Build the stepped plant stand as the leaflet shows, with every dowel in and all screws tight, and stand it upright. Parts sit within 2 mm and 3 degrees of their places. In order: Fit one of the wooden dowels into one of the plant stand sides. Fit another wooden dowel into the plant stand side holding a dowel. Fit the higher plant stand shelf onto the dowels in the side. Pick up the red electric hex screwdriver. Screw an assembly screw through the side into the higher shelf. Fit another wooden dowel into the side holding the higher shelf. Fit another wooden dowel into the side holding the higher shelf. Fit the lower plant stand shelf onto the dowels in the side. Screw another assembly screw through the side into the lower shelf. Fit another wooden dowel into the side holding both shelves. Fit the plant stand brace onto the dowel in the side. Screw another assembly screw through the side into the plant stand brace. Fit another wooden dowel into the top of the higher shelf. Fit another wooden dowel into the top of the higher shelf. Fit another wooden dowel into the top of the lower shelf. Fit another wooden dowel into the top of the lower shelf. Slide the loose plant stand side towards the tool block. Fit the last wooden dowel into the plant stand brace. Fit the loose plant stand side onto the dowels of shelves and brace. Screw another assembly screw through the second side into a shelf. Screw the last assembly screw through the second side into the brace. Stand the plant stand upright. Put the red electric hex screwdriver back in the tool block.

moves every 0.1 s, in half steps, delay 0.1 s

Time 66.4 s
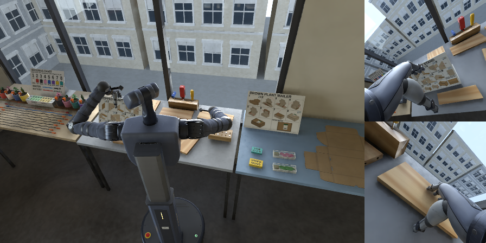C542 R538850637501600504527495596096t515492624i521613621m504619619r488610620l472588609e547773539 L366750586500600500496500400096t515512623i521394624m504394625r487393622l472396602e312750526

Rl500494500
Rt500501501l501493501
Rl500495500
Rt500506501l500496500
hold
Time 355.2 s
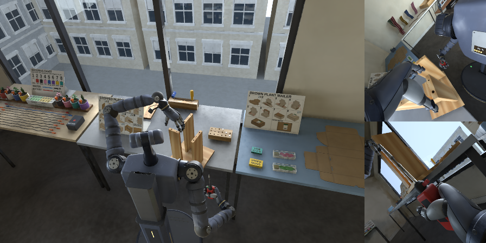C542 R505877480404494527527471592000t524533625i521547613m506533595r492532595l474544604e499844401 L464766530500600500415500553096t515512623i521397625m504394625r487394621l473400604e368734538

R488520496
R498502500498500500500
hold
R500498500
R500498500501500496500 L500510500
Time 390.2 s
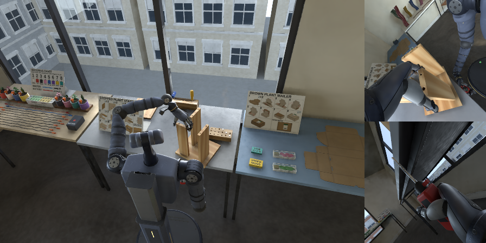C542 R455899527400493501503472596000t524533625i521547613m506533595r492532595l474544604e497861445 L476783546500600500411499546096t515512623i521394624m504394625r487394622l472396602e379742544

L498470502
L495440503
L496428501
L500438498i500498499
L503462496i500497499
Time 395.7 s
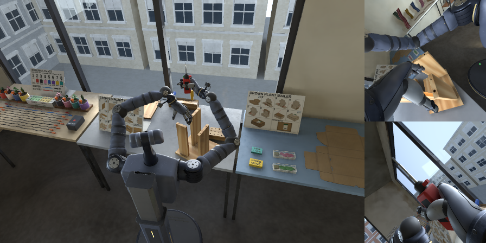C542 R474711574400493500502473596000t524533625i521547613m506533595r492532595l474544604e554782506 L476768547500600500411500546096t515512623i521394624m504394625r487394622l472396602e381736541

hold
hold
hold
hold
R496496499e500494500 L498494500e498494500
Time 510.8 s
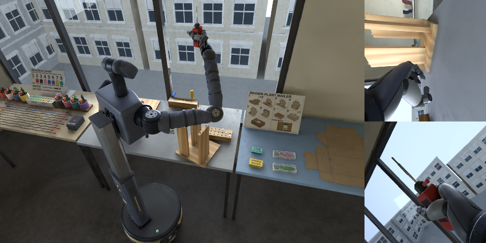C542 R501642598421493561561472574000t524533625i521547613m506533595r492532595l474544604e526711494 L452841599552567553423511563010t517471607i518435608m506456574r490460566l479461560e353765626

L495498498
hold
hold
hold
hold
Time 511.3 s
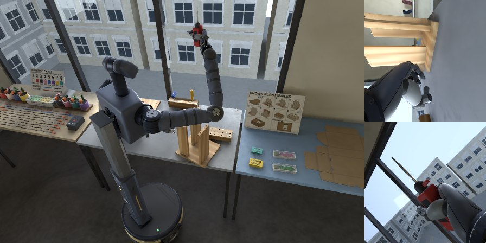C542 R500641598421493561561472574000t524533625i521547613m506533595r492532595l474544604e526711494 L451841599553567553423511563010t517471607i518435608m506456574r490460566l479461560e353765626

hold
hold
hold
hold
L514480488503492510500
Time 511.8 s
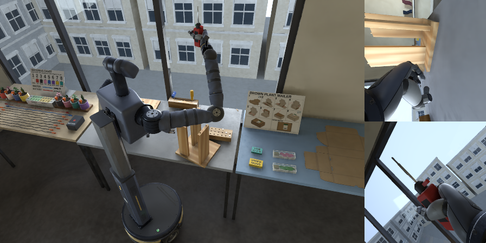C542 R501641597422493562561472574000t524533625i521547613m506533595r492532595l474544604e526711494 L452841599553567553423511563010t517471607i518435608m506456574r490460566l479461560e353765626

L525462475504486520500
L530452467504482528500
L527450469502482533500
L522448474501482536500
L516450484501482536500e584484507
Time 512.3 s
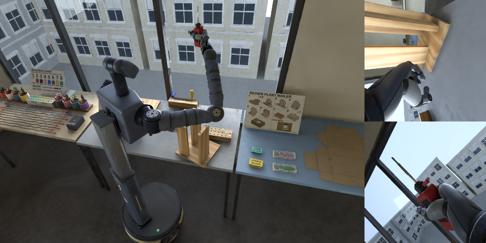C542 R501642597422493562561472574000t524533625i521547613m506533595r492532595l474544604e526711494 L457831593530574560415492553010t517471607i518435608m506456574r490460566l479461560e370764629

L509454495497482536500
L502456508494484535500
L490462524490486535500
L477466540487488535500
L460474561482492533500
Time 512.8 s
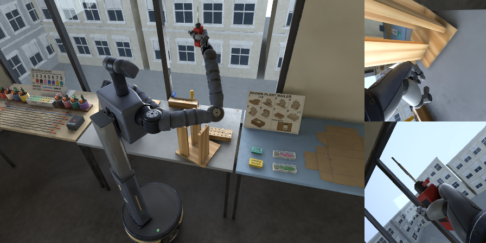C542 R501642597422493562561472574000t524533625i521547613m506533595r492532595l474544604e526711494 L456820595496581558416466542010t517471607i518435608m506456574r490460566l479461560e382756633

L447482575478496530500
L437490585475502525500
L432496588475506521500
L430502589475510516500
L427508588474512514500
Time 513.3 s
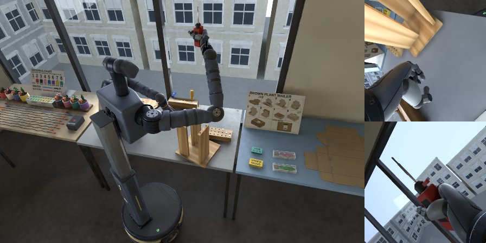C542 R501641598422493562561472574000t524533625i521547613m506533595r492532595l474544604e526711494 L440817615476588541426456551010t517471607i518435608m506456574r490460566l479461560e364741642

L426510586474516512500
L425512584475518509500
L424514583474522507500
L423516581476524506500e465480499
L422518577475526505500
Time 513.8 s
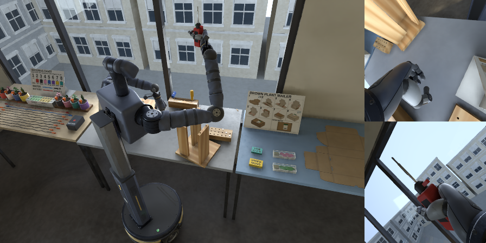C542 R501641598422493562561472574000t524533625i521547613m506533595r492532595l474544604e526711494 L420820638473593524440465572010t517471607i518435608m506456574r490460566l479461560e348734643

L422518575475530505500
L423520572477532504500
L427520570479532503500
L429518566480532502500
L429518562480534502500
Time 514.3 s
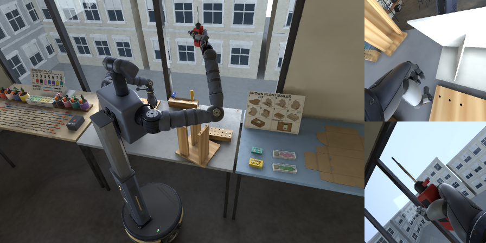C542 R501641598422493562561472574000t524533625i521547613m506533595r492532595l474544604e526711494 L399825657475596510464481591010t517471607i518435608m506456574r490460566l479461560e348736642

L432518558482536501500
L436516554485534501500
L444514544487530501500e544516501
L455512534489524501500e541512500
L477506520496516500500
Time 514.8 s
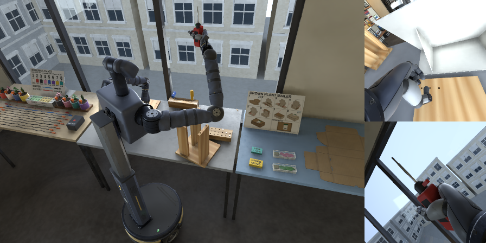C542 R501641598422493562561472574000t524533625i521547613m506533595r492532595l474544604e526711494 L382830671477597501492497600010t517471607i518435608m506456574r490460566l479461560e358741642

L492502507
hold
L499500498501500502500
hold
hold
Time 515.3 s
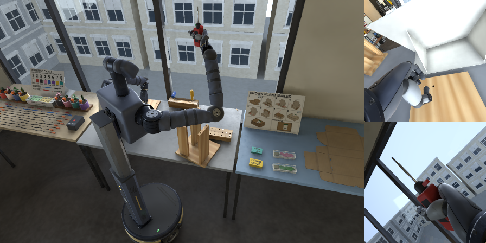C542 R501641597422493562561472574000t524533625i521547613m506533595r492532595l474544604e526711494 L380830672477597501496498600010t517471607i518435608m506456574r490460566l479461560e360741642

hold
Lt500503504i499496506m500500504r500500501
Lt501514514i499484515m499495523r500502512l501501504
Lt501528518i501469517m497472544r498488541l501500525
Lt499535512i502465509m497449545r497454554l497477546
Lt498529503i505476501m497449528r496436542l491443541
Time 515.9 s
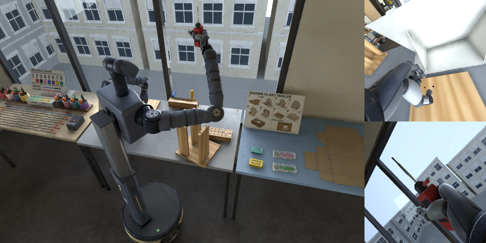C542 R501641598422493562561472574000t524533625i521547613m506533595r492532595l474544604e526711494 L380830672477597502496497600047t518490623i517411625m503444608r490459592l480464574e360741642

Lt497516498m501461508r499444517l492440520
Lm501481500r501475501l495458499
Lt499502500r501489498l500481493
hold
hold
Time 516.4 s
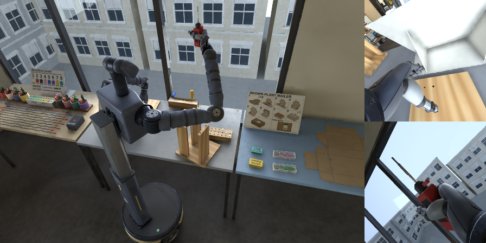C542 R501641598422493562561472574000t524533625i521547613m506533595r492532595l474544604e526711494 L380830672477597502496498600096t515512623i521395624m504394625r488396622l472398604e360741642

Ll500498499
L500500500t500496501i500507501m500505500r500504500l500502501
L506506503510508497500t500489501i500516501m500513500r500512500l500508504
L514514508519516494500t500485501i500515501m500513500r500512500
L518516515526520493500t500487500i500512500m500513500r500512500
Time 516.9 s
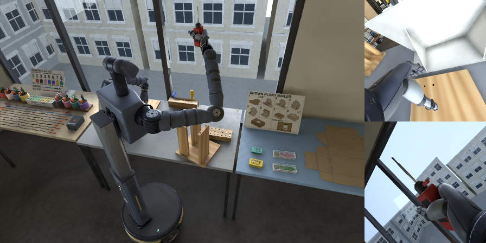C542 R501641598422493562561472574000t524533625i521547613m506533595r492532595l474544604e526711494 L382832674479597510502491600081t515502624i521408625m504405625r488403622l472402606e358740642

L522514520527522492500t500488500i500512500m500512500r500512500l500506503
L526510522529522491500t500488500i500505500m500512500r500512500l501513503
L528506526530522488500t500493500i500505500m500505500r500510500
L532500528531520485500t500495500i500503500m500505500r500505500
L532494530533518484500t500496500m500501500r500503500l500503500
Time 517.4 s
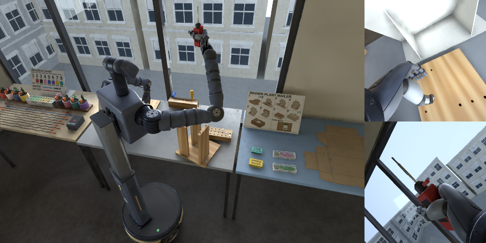C542 R501641598422493562561472574000t524533625i521547613m506533595r492532595l474544604e526711494 L390834681493592539519463591055t515488624i521419625m504418625r488419622l473416609e353738643

L535490531533518484500t501479497i500512499m500506499
L536486533530518484500t500494500i500504500m500502500
L538480532530516484500t499503500i500499500m500501500
L538474532531516481500t499511501
L538470532531516481500i500496500
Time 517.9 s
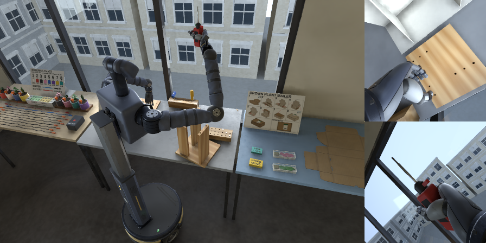C542 R501641598422493562561472574000t524533625i521547613m506533595r492532595l474544604e526711494 L399830690511578561524438575044t515481624i521423625m504421625r488420622l473418609e350735643

L540466531531516481500e485482501
L539462529531516481500
L539458529531516481500
L538454527531516481500
L539450524530516479500
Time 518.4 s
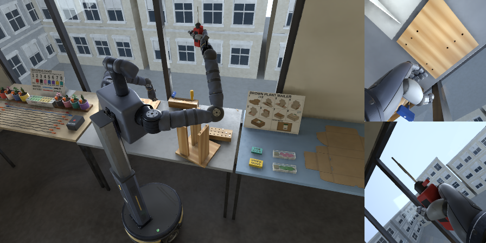C542 R501641598422493562561472574000t524533625i521547613m506533595r492532595l474544604e526711494 L412818700536552578520414548050t515486624i521421625m504421625r488420622l473418609e344731643

L535446522530516479500
L534444520529516482500
L535440517529518482500
L533438514531518481500
L531436510531518481500
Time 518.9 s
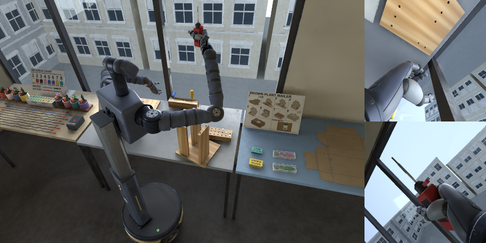C542 R501641598422493562561472574000t524533625i521547613m506533595r492532595l474544604e526711494 L423801706555521581509402520050t515486624i521421625m504421625r488420622l473418609e339729641

L529434507529518482500
L529432502529520482500
L527432499529520482500
L525434495528520485500
L525432491529522486500
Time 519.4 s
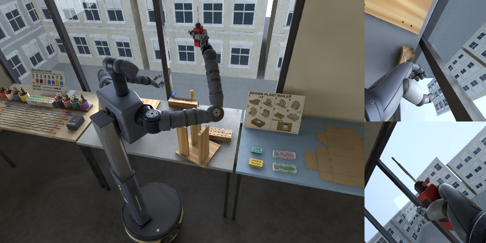C542 R501641598422493562561472574000t524533625i521547613m506533595r492532595l474544604e526711494 L431782706570491571494400493050t515486624i521421625m504421625r488420622l473418609e333728639

L520432487529524486500
L518436483529524486500
L515438478530524488500
L515440473529524491500
L515444469530526493500
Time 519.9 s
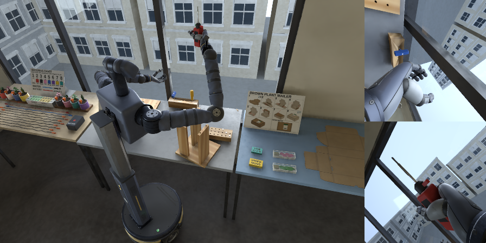C542 R501641598422493562561472574000t524533625i521547613m506533595r492532595l474544604e526711494 L437764700581467549480407470050t515486624i521421625m504421625r488420622l473418609e327729636

L514448467530526493500
L510458465527524494500
L509464466524524498500
L510468465522522499500
L503476473518518499500e496590455
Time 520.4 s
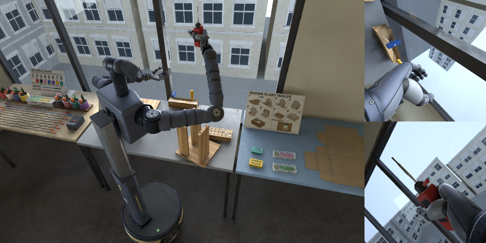C542 R501641598422493562561472574000t524533625i521547613m506533595r492532595l474544604e526711494 L440753690587456520468416455050t515486624i521421625m504421625r488420622l473418609e323738630

L497482479516514500500e505600447
L494486481517512502500e511582453
L497482470519518501500
L497484458524524503500
L496486452526528506500
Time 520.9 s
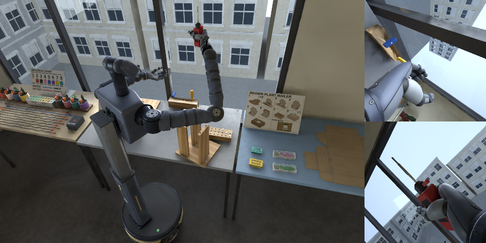C542 R501641598422493562561472574000t524533625i521547613m506533595r492532595l474544604e526711494 L439749681590456498462424448050t515486624i521421625m504421625r488420622l473418609e325758618

L494492451527528508500
L492498452525528509500
L487506452525528512500
L484510454526526513500
L482518455525526516500
